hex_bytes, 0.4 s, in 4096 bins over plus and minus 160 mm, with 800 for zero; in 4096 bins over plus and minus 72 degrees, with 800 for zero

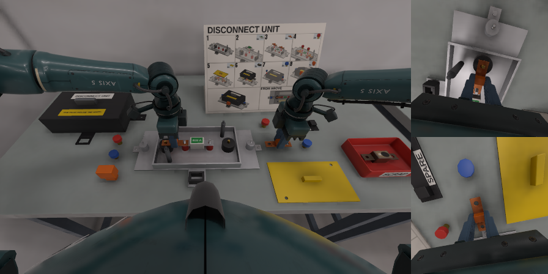R 238 434 346, -1 100 0, 1 0 -100, 21. L -96 417 337, -1 100 0, -1 0 100, 21. Base. Head 0 50. Camera 459, 0 77 64, 100 0 0

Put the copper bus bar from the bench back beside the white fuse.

7FF7FC7C1800800800E38800800800800800800E3E800800800800800
